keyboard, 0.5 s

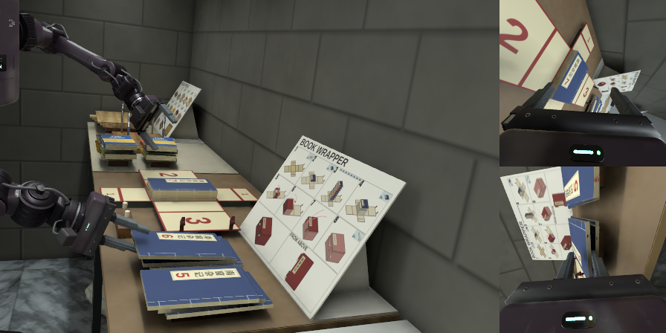R -182 387 874, 87 37 34, -34 93 -13, 32. L -245 278 1453, 71 57 -41, 49 -82 -29, 110. Base. Camera 457, 3 24 97, 99 -11 0

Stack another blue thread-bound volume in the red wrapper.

R> a1 r21 s1 i2 l6 x10
